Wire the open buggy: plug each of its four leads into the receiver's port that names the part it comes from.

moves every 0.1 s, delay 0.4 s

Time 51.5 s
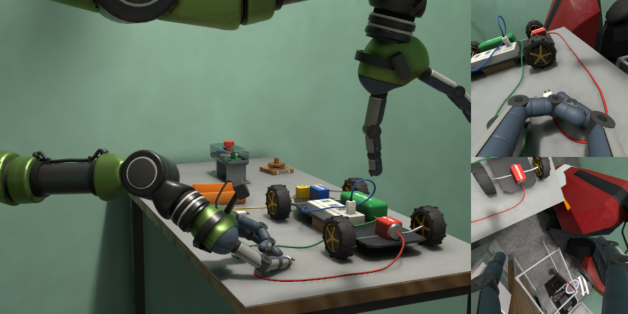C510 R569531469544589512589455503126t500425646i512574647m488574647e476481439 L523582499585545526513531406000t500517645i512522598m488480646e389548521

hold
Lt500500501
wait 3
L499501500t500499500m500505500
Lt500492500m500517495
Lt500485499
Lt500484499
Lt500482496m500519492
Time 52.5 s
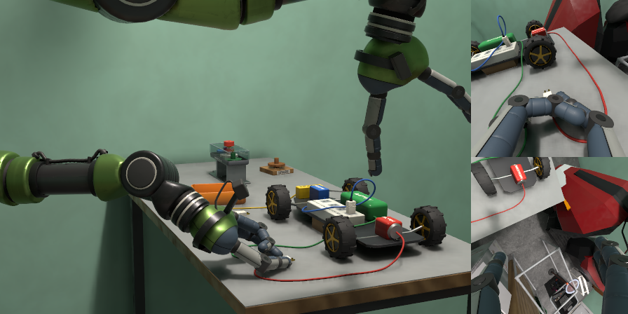C510 R569531469544589512589455503126t500425646i512574647m488574647e476481439 L523582499585545526513530406000t500517646i512522598m488482647e389548521

Lt500480493m500520491
Lt500480489m500520491
Lt500485491
Lt500491492
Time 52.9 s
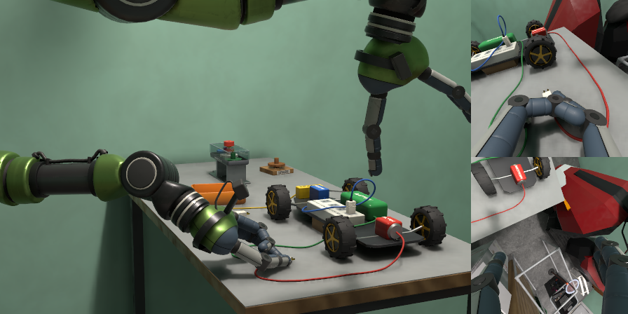C510 R569531469544589512589455503126t500425646i512574647m488574647e476481439 L523582499585545526513531406000t500511648i512522598m488488646e389548521

Lt500495493
Lt500495493
hold
hold
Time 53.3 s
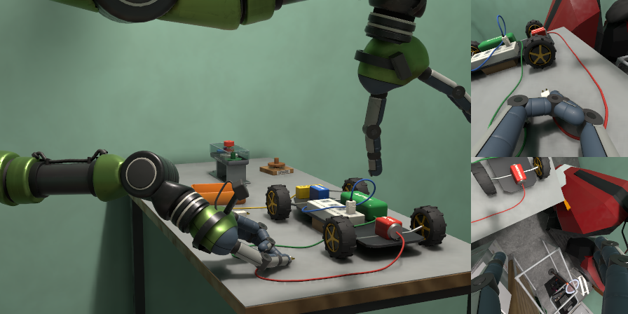C510 R569531469544589512589455503126t500425646i512574647m488574647e476481439 L523582499585545526513531406000t500508647i512521598m488486646e389548521

hold
L500489501
L501476503499499501500
L504460506495496503500
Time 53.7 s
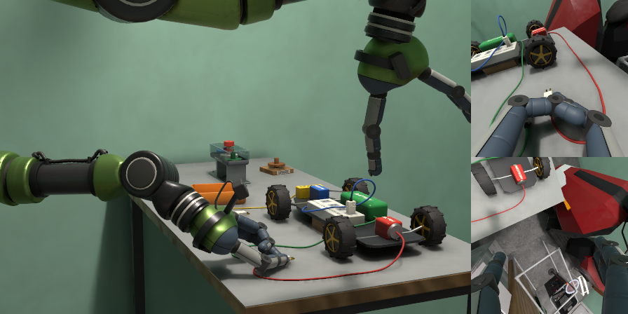C510 R569531469544589512589455503126t500425646i512574647m488574647e476481439 L523582499585545527513531406000t500511643i512522597m488488646e389548521

L504452507490492506500
L505450508486489509500
L505453508484487510500
L505458509483486510500
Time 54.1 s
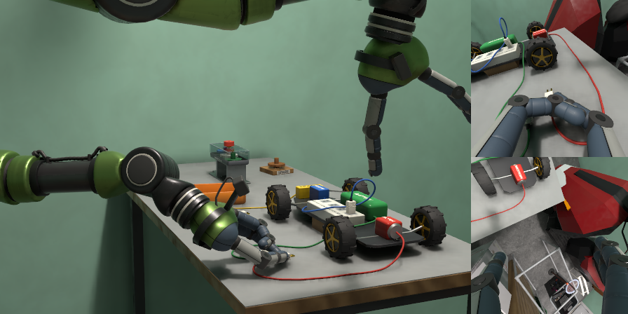C510 R569532469544589512589455503126t500425646i512574647m488574647e476481439 L523581500585545526513531406000t500512643i512522597m488489646e389548521

L505461509483486511500
L506465511483486511500
L507467513483486511500
L508470515484486510500
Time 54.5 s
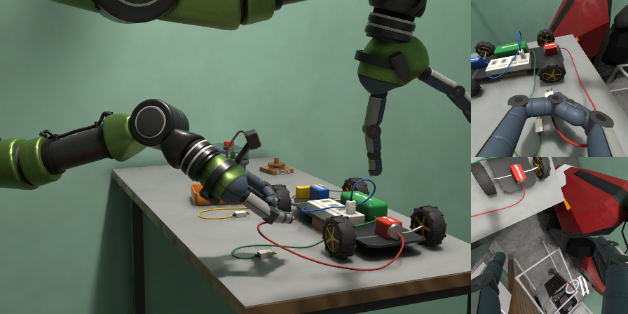C510 R569531469544589512589455503126t500425646i512574647m488574647e476481439 L525564502578556528521519404000t500512643i512522597m488490646e395548520

L510473517484487510500
L511476519484487510500
L512479521483487511500
L512482523483486511500
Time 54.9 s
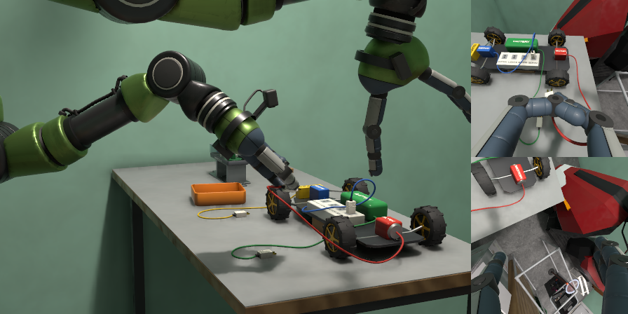C510 R569531469544589512589455503126t500425646i512574647m488574647e476481439 L527552506565571527535504406000t500512643i512522597m488490646e405545519

L512485524483486510500
L513489525483486510500
L513491526484487510500
L513493526483487510500
